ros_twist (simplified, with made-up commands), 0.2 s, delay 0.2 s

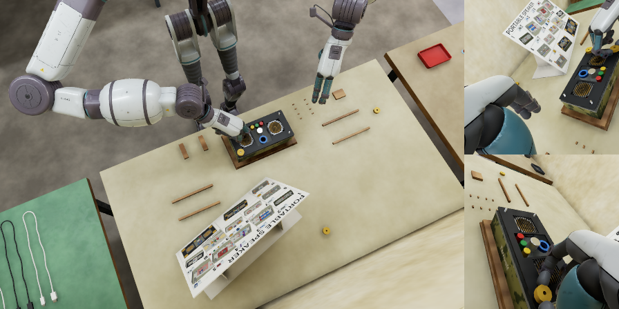R 458 -96 73, 4 3 -100, 71 70 6, 6, tips 18 38 133, 33 75 136, 9 55 90. L 446 243 192, 1 1 -100, -81 58 0, 119, tips 21 14 152, 29 -129 154, 6 -130 155. Base. Camera 861 -262 1185, -29 12 -95, 41 91 -1

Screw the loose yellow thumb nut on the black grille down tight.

right_twist: {linear: {x: 0.000, y: 0.000, z: 0.000}, angular: {x: 0.00, y: 0.00, z: 0.00}}
right_gripper: {position: 0.007}
right_thumb: {thumb_x: -0.006, thumb_y: -0.028, thumb_z: 0.009}
right_index: {index_x: -0.010, index_y: 0.027, index_z: 0.009}
right_middle: {middle_x: 0.000, middle_y: 0.000, middle_z: 0.000}
left_twist: {linear: {x: 0.000, y: 0.000, z: 0.000}, angular: {x: 0.00, y: 0.00, z: 0.00}}
left_gripper: {position: 0.119}
left_thumb: {thumb_x: 0.000, thumb_y: 0.000, thumb_z: 0.000}
left_index: {index_x: 0.000, index_y: 0.000, index_z: 0.000}
left_middle: {middle_x: 0.000, middle_y: 0.000, middle_z: 0.000}
cmd_vel: {linear: {x: 0.000, y: 0.000}, angular: {z: 0.00}}
